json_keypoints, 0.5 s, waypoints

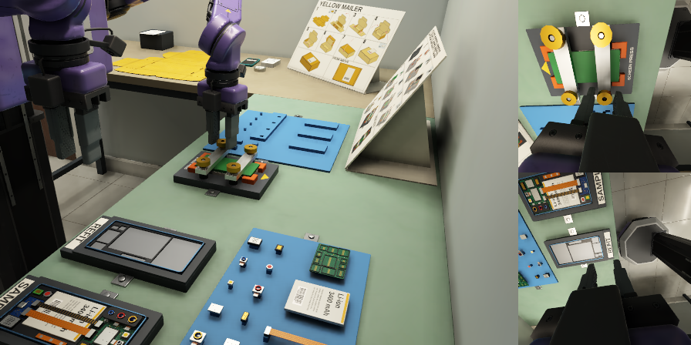R 381 -268 157, 0 0 -100, -100 0 0, 33. L 457 68 56, 0 0 -100, -97 23 0, 35. Base. Camera 785 -702 411, -27 85 -46, 95 32 4
{"right": {"points": [380.4, -268.0, 276.8, 407.1, -268.1, 156.9, 354.0, -268.2, 156.8]}, "left": {"points": [456.7, 67.7, 175.7, 429.9, 73.9, 55.7, 483.5, 61.2, 55.7]}, "base": [0.0, 0.0, 0.000]}

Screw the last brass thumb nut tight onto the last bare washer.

{"right": {"points": [380.3, -268.1, 276.5, 407.0, -268.2, 156.6, 353.9, -268.3, 156.5]}, "left": {"points": [456.5, 67.8, 175.8, 443.9, 43.4, 55.8, 469.3, 92.3, 55.9]}}
